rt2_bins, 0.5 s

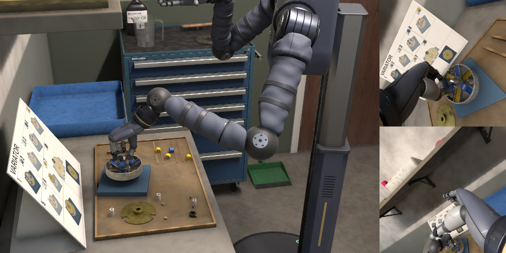R 426 53 1418, 21 97 -11, 96 -19 19, 96, tips 15 -12 123, 21 106 124, 4 106 125, -13 107 122, -28 104 102. L 558 367 1007, 3 22 -98, -99 -10 -5, 2, tips 15 -35 124, 16 -59 125, 6 -45 63, -10 -43 56, -22 -42 51. Camera 218 1548 1769, 10 -88 -47, -99 -11 0

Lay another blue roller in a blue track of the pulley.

0 128 128 128 128 128 128 0 128 128 128 128 128 128 128 128 128 128 128 128 128 128 128 128 128 119 128 128 126 255 128 128 128 128 128 128 128 128 128 128 128 128 128 128 128
